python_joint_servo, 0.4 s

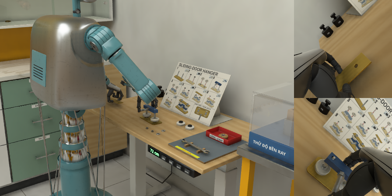R joints 37 33 -74 117 2 -87 79, 397 -109 75, 0 -1 -100, 100 -8 0, 75, tips 16 4 125, 21 93 126, 5 94 126. L joints 29 52 -67 111 4 -57 74, 406 231 18, 0 -1 -100, -100 1 0, 17, tips 17 -25 106, 17 -68 108, 6 -45 63. Torso joints 322. Base. Camera -743 -1645 749, 57 76 -31, 80 -60 0
right.servo_j([0.648, 0.570, -1.284, 2.050, 0.036, -1.525, 1.387])
right.gripper.move(0.075)
right.move_thumb(0.016, 0.004, 0.125)
right.move_index(0.021, 0.093, 0.126)
right.move_middle(0.005, 0.094, 0.126)
left.servo_j([0.502, 0.901, -1.178, 1.936, 0.071, -0.998, 1.287])
left.gripper.move(0.017)
left.move_thumb(0.017, -0.025, 0.106)
left.move_index(0.017, -0.068, 0.108)
left.move_middle(0.006, -0.045, 0.063)
torso.move(0.322)
base.move(0.000, 0.000, 0.000)

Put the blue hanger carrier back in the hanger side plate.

right.servo_j([0.643, 0.571, -1.285, 2.039, 0.031, -1.512, 1.388])
right.gripper.move(0.061)
right.move_thumb(0.016, 0.030, 0.123)
right.move_index(0.020, 0.077, 0.126)
right.move_middle(0.005, 0.084, 0.125)
left.servo_j([0.502, 0.902, -1.178, 1.938, 0.071, -0.999, 1.287])
left.gripper.move(0.002)
left.move_thumb(0.018, -0.030, 0.104)
left.move_index(0.018, -0.059, 0.105)
left.move_middle(0.006, -0.044, 0.064)
